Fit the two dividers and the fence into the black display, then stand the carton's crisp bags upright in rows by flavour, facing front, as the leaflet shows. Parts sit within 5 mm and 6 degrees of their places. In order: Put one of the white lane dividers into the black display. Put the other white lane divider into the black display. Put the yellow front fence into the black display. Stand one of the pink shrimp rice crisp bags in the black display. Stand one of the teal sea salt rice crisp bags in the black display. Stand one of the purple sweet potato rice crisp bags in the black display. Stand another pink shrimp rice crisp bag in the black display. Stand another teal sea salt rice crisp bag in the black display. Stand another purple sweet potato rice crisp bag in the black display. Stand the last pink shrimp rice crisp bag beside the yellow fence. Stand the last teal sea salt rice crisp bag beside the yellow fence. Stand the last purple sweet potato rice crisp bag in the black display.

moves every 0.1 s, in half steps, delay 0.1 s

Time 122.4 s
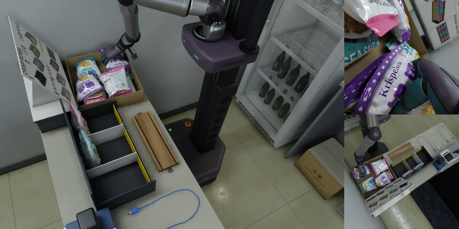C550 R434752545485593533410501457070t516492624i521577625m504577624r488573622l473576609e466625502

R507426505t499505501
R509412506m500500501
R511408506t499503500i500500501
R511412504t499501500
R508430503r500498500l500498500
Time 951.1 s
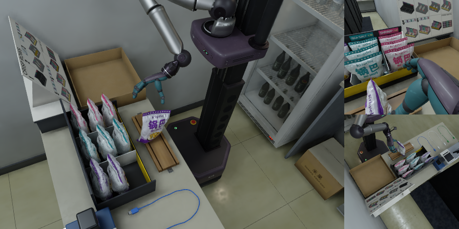C550 R490719448485580442403499524096t515481619i521610622m504611623r488612619l472607601e479634532

R519476487526540498500t500504503i500495503m500495502r500495502l500497502
R523486478524540502500t500504502r500496501e489528368
R526494474525542506500t500504502i500496501m500495500r500495500l500497502
R528496470523542508500t500506502
R530498470523542508500i500496501m500495500r500496500l500497502
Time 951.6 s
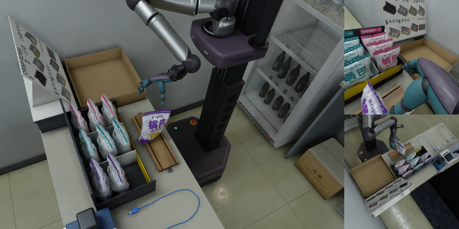C550 R493714446473590465414494550096t515487622i521604625m504604625r488605622l472604603e475638510

R528498470523542508500r500497500
R528498470523540508500t500507501i500495500m500495500r500495500l500497502
R528496470523540508500t500507501i500498500m500499500l500497502
R528496470523542508500i500497500m500496500r500496500e554434364
R528498470523542508500i500499500m500499500r500497500l500497501e559444377
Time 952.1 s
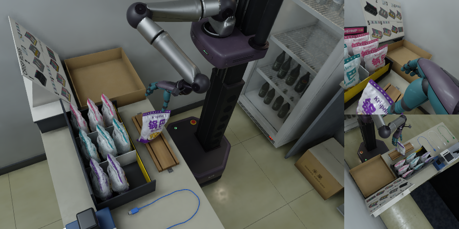C550 R498714441462592488431480569089t515494624i521598626m504598625r488599622l472600605e480637480

R526498470523542508500t500505501i500497500m500497500r500495500l500496502e562462391
R526498472523540506500t500504500i500496500m500495500l500499501e563474405
R524498472523540506500i500496500r500496500l500496502e564476415
R522498476520536505500i500496500m500495500e563480425
R521498478516530505500i501500500m500499500l500498501e554486440
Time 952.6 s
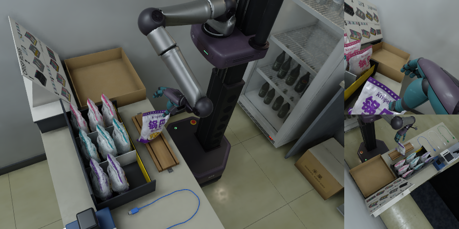C550 R504714435457588519459462583077t515501625i521593626m504593625r488592621l472595607e493628456

R513498487510520503500t500503500i500498500m500499500e537490461
Rt500502500i500499500m500499500e519498481
Rt500503500i500498500
Rt500499500i500501500
Rt500503500i500498500m500499500
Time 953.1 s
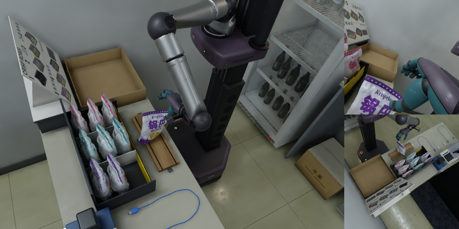C550 R507714432459585532472454584072t515503625i521591626m504591625r488591621l472592608e501626448

Rt500499500i500499500m499500500
Ri500499500m499500500
Rt500499500m500501500
R500498506m501500500
hold
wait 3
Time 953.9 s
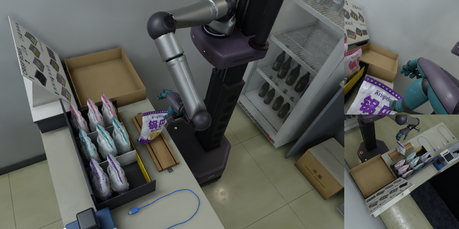C550 R506714433459585532472454584072t515503625i521590626m504590625r488591621l472592608e500626448

R490520501496498498500e504500496
R480542501492498497500t500499500r500499500l500499500e509496491
R474556502492498497500t500504500i500498500m500499500e517502483
R474560502494498496500t500502500m500498500r500498500l500498501e523502478
R476558500i500499500m500499500r500498500e524508476
R480556499t500501500i500499500m500498500r500498500e524514476
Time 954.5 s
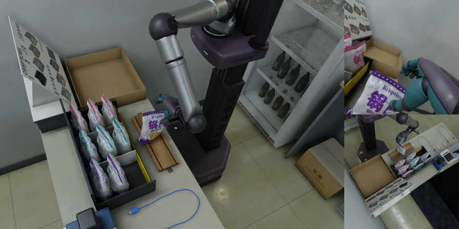C550 R503721433460587529470458586070t515505625i521589626m504590625r488590621l472591608e503626446

R482550501t500503500i500499500e519522481
R486542503i500496500m500495500r500495500l500496500
R492526503t500510500i500489500m500488500r500488500l500488500
R496512502t500510500i500489500m500488500r500488500
R502504502t500510500i500489500m500488500r500488500l500489500
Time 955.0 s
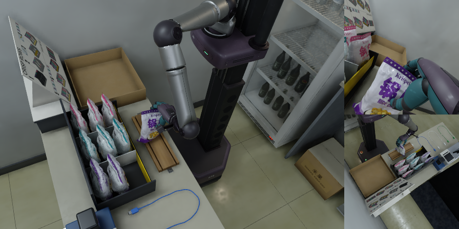C550 R499733432460587528470459586060t515509625i521584626m504584625r488584621l473585609e506630442

Rt500509500i500488500m500488500r500488500l500488500
Rt500510500i500487500m500488500r500488500l500487500
Rt500511500i500487500m500488500r500488500l500488500
Rt500513499i500493499m500494499r500495500l500495500
Rt500515499i500493499m500494499r500495500l500495500
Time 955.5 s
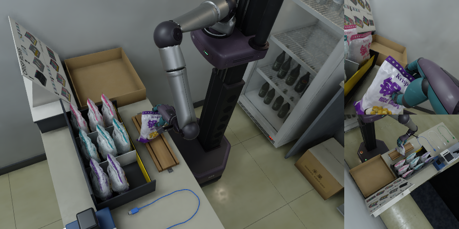C550 R499733432460587528469459586033t515519625i521567626m504567626r488567622l472568609e506631442

Rt500506498i500496499m500498499r500493500l500494500
Rt500509497i500494499m500497499r500492500l500493500
Rt500509497i500493498m500496499r500493500l500493500
Ri500493499
hold
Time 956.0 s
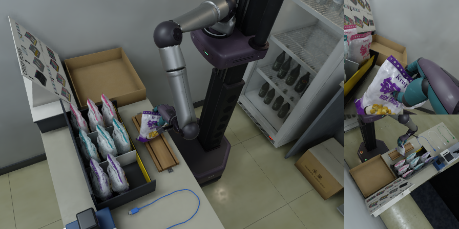C550 R499733432460588528469459586019t516527624i521560625m504560624r488557622l472558610e506631442

hold
R498478502500498498500r500498499
R496454498504496496500t499509498m500499500
R491436493509488487500e508436503
R489432487515482479500e514432501
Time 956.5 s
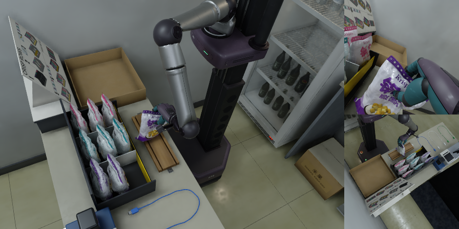C550 R498730432461588528468459585016t516527624i521558626m504558624r487555622l472556610e506628443

R489438485516478475500i500496499r500498500e512434505
R491446487514482477500l501499500e503454510
R491464493509488485500t500509498
Rm500499500
Ri500496498
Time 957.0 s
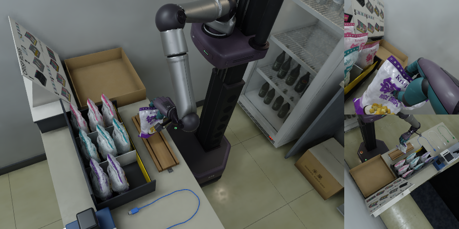C550 R496718429471590532451457576015t516528624i521558626m504558624r487554622l472556610e507616444

hold
R502498502i500495499l500499500
hold
hold
Rt499509498m500499500r500498499l500499499
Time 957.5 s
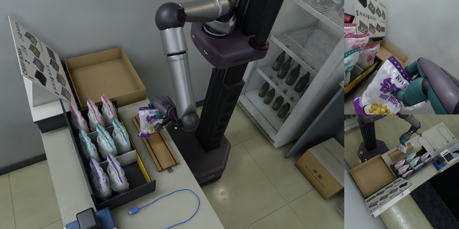C550 R496718429471590533450457575014t516528624i521557626m505557625r487554622l472555610e507616444

Rt499510498
hold
Rm500499500r501498500l501499500
Rm500498500l501498500
Rt500510498i499495499r500497500
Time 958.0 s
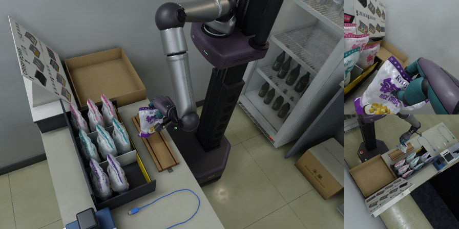C550 R496718429471590533450457575013t516529625i521557626m505557625r487553622l472555609e507616444

hold
hold
Rt499511497i500494498m500498499r500497499l500498500
hold
hold
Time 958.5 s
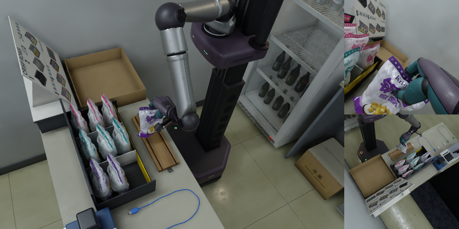C550 R496718429471590533450457575012t516529625i521556626m504556625r487552622l472553609e507616444

hold
hold
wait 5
R507494491502486500500
R513488481502470500500
R516484473504458500500
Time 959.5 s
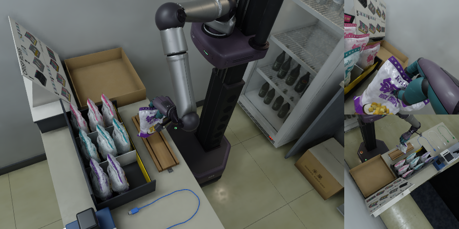C550 R496718428471590532449457574010t516530625i521555626m504555625r487551622l472552609e507616444

R518482471502456502500
R518482471502454502500
R518482471502454500500
R516482471504454500500
R516482471504454502500
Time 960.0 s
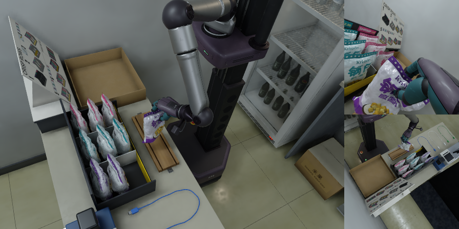C550 R499715422462589524430455556010t516530625i521555626m504555625r487551622l472552609e513611441

R516482471504454502500
R518482471502454502500
R514482469502456500500
R512480467502454500500
R507480463504454500500
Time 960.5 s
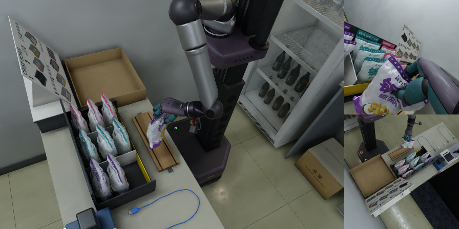C550 R502711414455589511415454525010t516530625i521555626m504555625r487551622l472552609e518605440

R505480464504454502500
R501482462504454502500
R499482460502454502500
R497480456502454500500
R493480454502454500500
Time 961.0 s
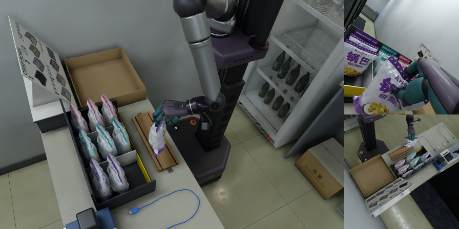C550 R503707404453588498412453493010t516530625i521555626m504555625r487551622l472552609e521599442

R491480453502456500500
R488480451502454500500
R486480451502454500500
R482478449502454500500
R468480446504458502500
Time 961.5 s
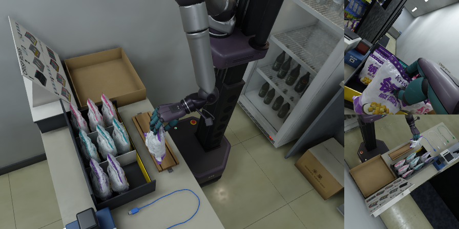C550 R501703393456589485420454463010t516530625i521555626m504555625r487551622l472552609e520593446

R450482439502462502500e472490530
R430488441502472500500
R416492446500484500500
R421494458
R438496470
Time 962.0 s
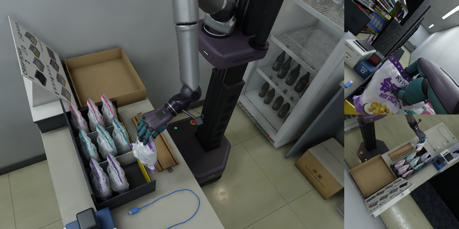C550 R489701380461589477432455443010t516530625i521555626m504555624r487551622l472552609e515591452

R465498484
R484498495
hold
hold
hold
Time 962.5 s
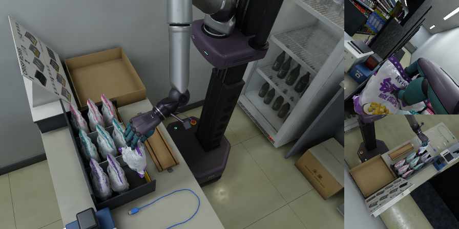C550 R481701375461589476432454442010t516530625i521555626m504555624r487551622l472552609e513592452

hold
hold
hold
hold
hold
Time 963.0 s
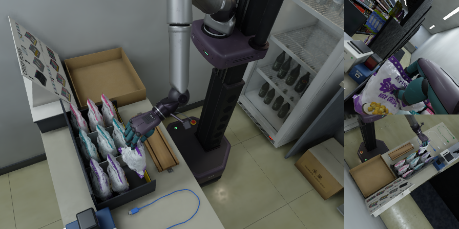C550 R481701375461589476432454443010t516530625i521555626m504555624r487551622l472552609e513592452

hold
hold
hold
hold
hold
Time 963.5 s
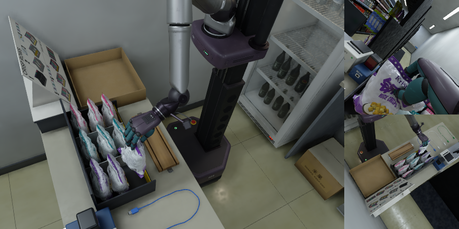C550 R481701375461589476432454443010t516530625i521555626m504555624r487551622l472552609e513592452

hold
hold
R502510500500514500500
R502522498500528500500
R506538496500534500500
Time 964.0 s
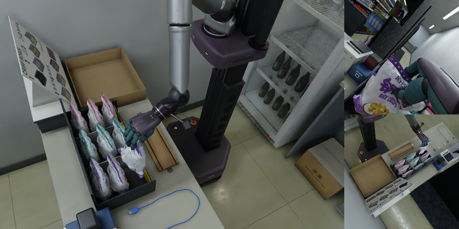C550 R481701375460589477431454444010t516530624i521555626m504555624r487551622l472552609e513593452

R506546498500530500500
R506552498500520500500
R504554496
R506554494
R506554494
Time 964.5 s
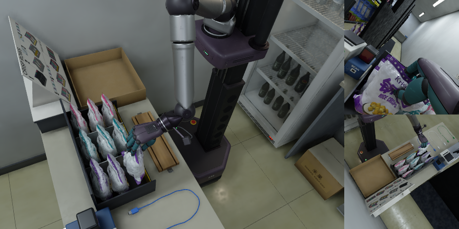C550 R481711374457589484422454458010t516530624i521555626m504555624r487551622l472552609e515603443

R506554498
R502554504498500500500
R499550510496500498500
R493546517494500496500
R491538519490498495500
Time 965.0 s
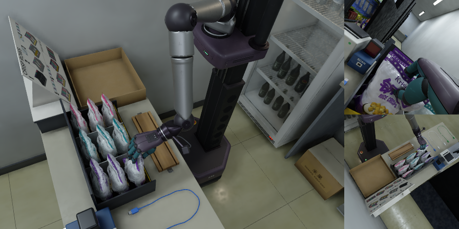C550 R482723373457589484421454459010t516530624i521555626m504555624r487551622l472552609e515614439

R491534521488500495500
R491528521483500493500
R493526521483500493500
R495516516
R499508510494500496500
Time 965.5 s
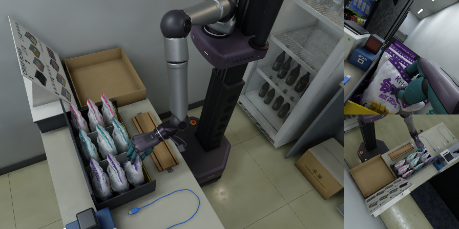C550 R480731377461589476419454463009t516531624i521555626m504555624r487551622l472552609e511619440

hold
hold
hold
hold
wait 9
Rt499505499i500500499m500503501r500504500l499504501
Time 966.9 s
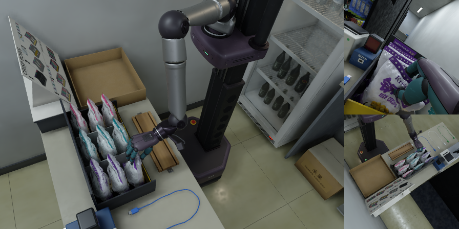C550 R480732377462589473419454464009t516531624i521555626m504555624r487551622l472552609e510620441

Rt499494500i500512501m499515502r500516501l498515502
Rt499484500i500524500m500520501r499526501l499525501
Rt499482500i500520500m500523500r500526499l501527499
Rt499484499i500518498r501517499
Rt500493499i500508499r502509499l502511498
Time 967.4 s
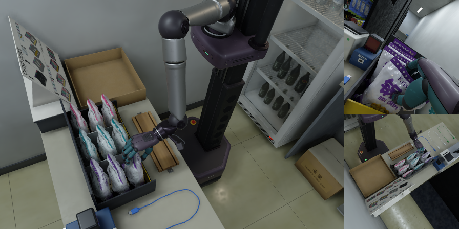C550 R480732377462589473419454464047t515515625i521577626m504577626r486577622l471578610e510620441

Rt500498500i500503500l501504499
Rt500501500
hold
Rm500501500
R502482506
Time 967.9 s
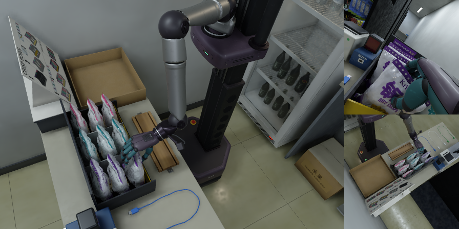C550 R480732377462589473419454464056t515511624i521582626m504582625r488583622l472585609e510620441

R507462508t500499500i500501500l500501500e497470510
R509444509e497454516
R511438509t500498500i500502500m500502500r500502500l500502500
R515434509502500502500
R525432506506500504500t500498500i500502500m500502500r500502500l500502500
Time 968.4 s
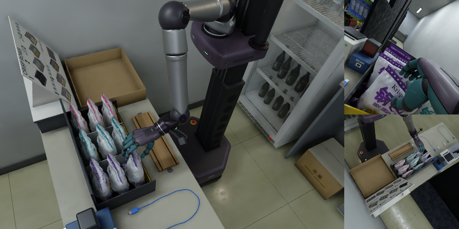C550 R481723379462589473419454464058t515510624i521583626m504583625r488584622l472586609e510614443

R538428503512500505500t500497500i500503500m500503500r500503500l500502500
R550426502517500507500t500498500i500502500m500502500
R550432502517500509500t500497500i500502500m500502500r500503500l501499501
R542448503515500507500l501500500
R526468502510500505500m500501500l500501500
